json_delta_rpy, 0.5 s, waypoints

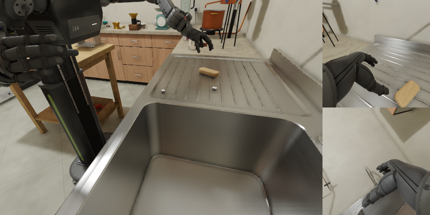R 367 -378 1138, 86 51 -2, 48 -79 38, 81, tips 13 -10 103, 18 89 104, 3 90 105, -11 90 102, -24 88 86. L 603 207 996, 47 -44 -77, -68 -73 0, 70, tips 13 2 104, 20 -81 105, 6 -80 106, -8 -34 55, -18 -33 50. Camera 592 -592 1203, -21 78 -58, 97 25 -2

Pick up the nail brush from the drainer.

{"right": {"position": {"x": -0.3, "y": 0.3, "z": 0.1}}, "left": {"position": {"x": -12.7, "y": 118.4, "z": 25.4}, "rotation": {"roll": 0.2, "pitch": -0.1, "yaw": -17.0}, "grip": 0.88, "thumb": {"thumb_x": 0.1, "thumb_y": -0.1, "thumb_z": 0.0}, "index": {"index_x": 0.0, "index_y": -0.1, "index_z": 0.0}, "middle": {"middle_x": 0.0, "middle_y": -0.1, "middle_z": 0.0}, "little": {"little_x": 0.2, "little_y": 0.0, "little_z": 0.1}}}
